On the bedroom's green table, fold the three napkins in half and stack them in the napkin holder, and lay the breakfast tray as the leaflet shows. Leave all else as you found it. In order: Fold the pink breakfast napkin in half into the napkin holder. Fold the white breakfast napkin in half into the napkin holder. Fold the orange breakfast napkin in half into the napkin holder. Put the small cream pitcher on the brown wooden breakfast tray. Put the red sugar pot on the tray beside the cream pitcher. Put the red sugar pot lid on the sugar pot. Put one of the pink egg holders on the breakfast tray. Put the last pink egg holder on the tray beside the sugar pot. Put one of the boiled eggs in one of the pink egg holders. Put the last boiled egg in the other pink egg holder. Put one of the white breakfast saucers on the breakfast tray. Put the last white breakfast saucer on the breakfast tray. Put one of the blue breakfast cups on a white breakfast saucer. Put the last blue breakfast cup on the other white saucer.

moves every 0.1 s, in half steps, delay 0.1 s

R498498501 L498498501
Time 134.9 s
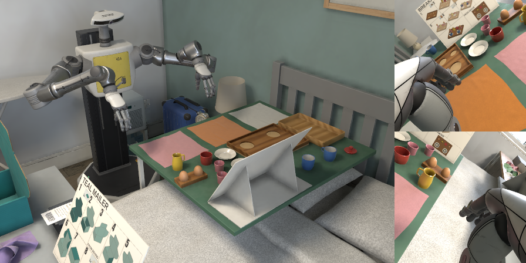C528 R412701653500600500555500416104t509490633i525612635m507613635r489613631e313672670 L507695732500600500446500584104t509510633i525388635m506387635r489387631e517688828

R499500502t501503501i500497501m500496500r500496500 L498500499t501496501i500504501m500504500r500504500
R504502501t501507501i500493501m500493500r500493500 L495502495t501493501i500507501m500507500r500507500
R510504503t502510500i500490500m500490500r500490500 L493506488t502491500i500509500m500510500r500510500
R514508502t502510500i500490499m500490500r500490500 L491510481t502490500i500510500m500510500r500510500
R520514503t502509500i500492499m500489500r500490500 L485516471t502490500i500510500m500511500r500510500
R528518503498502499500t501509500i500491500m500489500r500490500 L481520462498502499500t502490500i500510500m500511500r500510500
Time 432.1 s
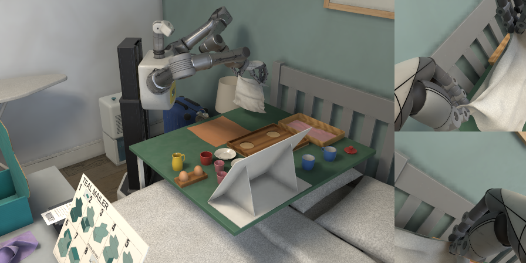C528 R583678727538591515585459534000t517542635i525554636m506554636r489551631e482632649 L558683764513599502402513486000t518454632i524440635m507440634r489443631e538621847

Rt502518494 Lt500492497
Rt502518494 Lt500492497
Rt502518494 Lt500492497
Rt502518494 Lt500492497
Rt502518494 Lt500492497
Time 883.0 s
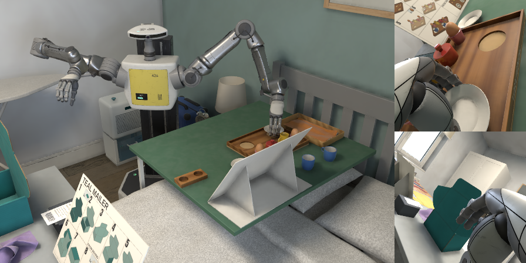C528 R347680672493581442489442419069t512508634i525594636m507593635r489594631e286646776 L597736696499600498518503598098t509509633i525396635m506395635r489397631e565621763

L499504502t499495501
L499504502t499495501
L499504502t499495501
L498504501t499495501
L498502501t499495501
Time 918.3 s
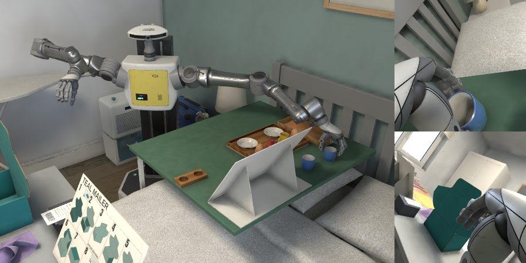C528 R348680672493581442489442419069t512508634i525594636m507593635r489594631e286646777 L654734637500600500406500534055t513486634i526414636m507416636r489457571e580679720

Li500505500m500505500
Li500505500m500500499
Li500506500m500499500
Lt500497500i500501500m500502500
Lt501491499i499502499m500505499r500500499
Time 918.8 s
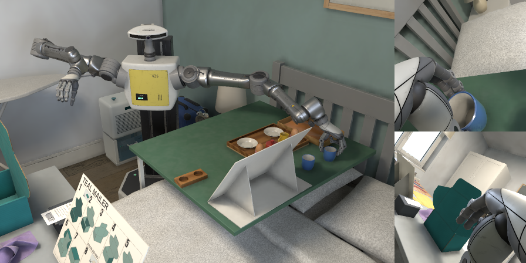C528 R348680671493581442489442419069t512508634i525594636m507593635r489594631e286646777 L654734637500600500406500533053t512488634i526420636m507418635r489457571e580679720

Lt501487499i499504499m500507499r500500497
Lt501487499i499506499
Lt501487499i500507499m500507498r500500497
Lt501487499m500507498r500500497
Lt501487499r500500497
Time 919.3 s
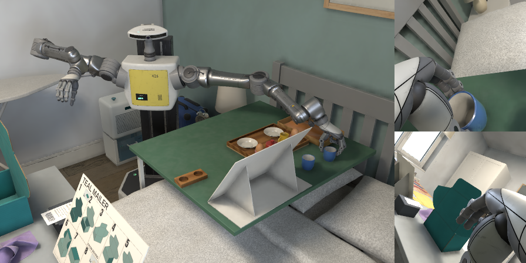C528 R348680671493581442489442419069t512508634i525594636m507593635r489594631e286646777 L654734637500600500406500534050t513486634i526420635m507420635r489456568e580679720

Lt501487499r500499497
Lt501487499r500499497
Lt501487499r500499497
Lt501487499r500499497
Lt501487499
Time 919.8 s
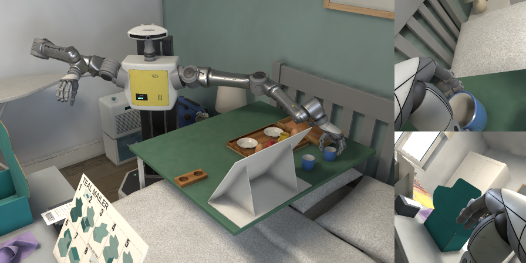C528 R348680671493581442489442419069t512508634i525594636m507593635r489594631e286646777 L654734637500600500406500533050t513486634i526420635m507420635r489455563e580679720

Lt501487499r500499498
L497496503t501487499r500499499
Lt501487499
Lt501487499
Lt501487499
Lt501487499
L498492501t501487499
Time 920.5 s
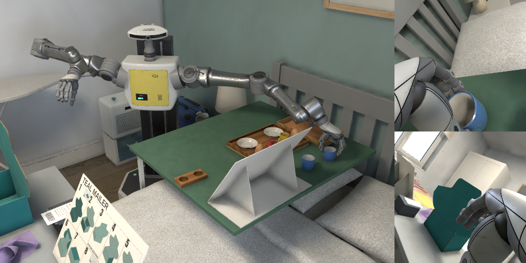C528 R348680671493581442489442419069t512508634i525594636m507593635r489594631e286646777 L654734637500600500406500534050t513486634i526420635m507420635r489454560e580679720

L498488501t501487499
L498478501t501487499
L499464504t501487499
L496450507500496500500t501487499
L489438512500492500500t501487499
